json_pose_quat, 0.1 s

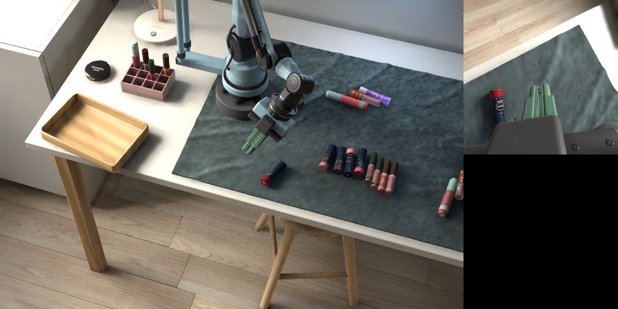R 220 79 87, 32 -42 -85, -35 -88 31, 2. Camera 1187 326 1327, -59 -18 -79, -31 95 1
{"arm": {"position": [0.220, 0.079, 0.087], "rotation": [0.194, 0.951, -0.142, 0.197], "gripper": 0.002}}

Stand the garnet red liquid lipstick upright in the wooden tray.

{"arm": {"position": [0.213, 0.112, 0.088], "rotation": [0.134, 0.951, -0.176, 0.216], "gripper": 0.036}}
